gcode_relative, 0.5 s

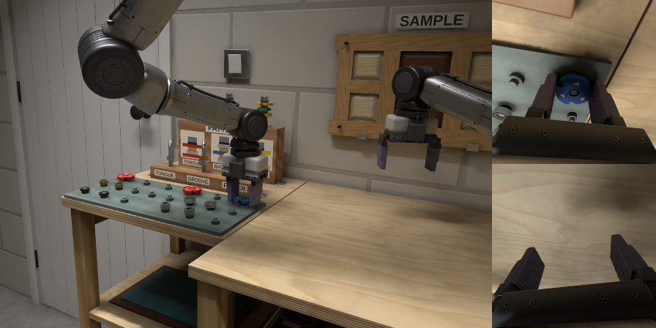R 250 -99 129, 0 0 -100, 0 -100 0, 94. L 262 257 27, 0 0 -100, -40 -92 0, 47. Base. Camera -631 189 325, 97 7 -24, 8 -100 3

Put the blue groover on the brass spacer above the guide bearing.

T2 G91 G1 X0.5 Y0.8 Z14.6 A0.0 B0.0 C0.0 S37.1
